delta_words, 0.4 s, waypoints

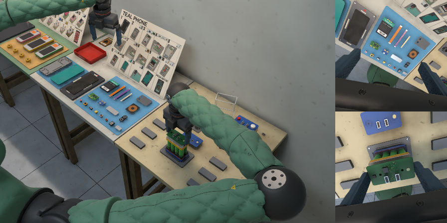R 39 962 829, 0 100 0, 74 0 -68, 83. L -261 786 1216, 0 100 0, 93 0 -37, 110. Camera 1882, 0 71 70, 100 0 0

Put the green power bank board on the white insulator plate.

R left 1 down 5 away 1 tipaway 0 close 6 L left 2 down 1 away 1 tipaway 0
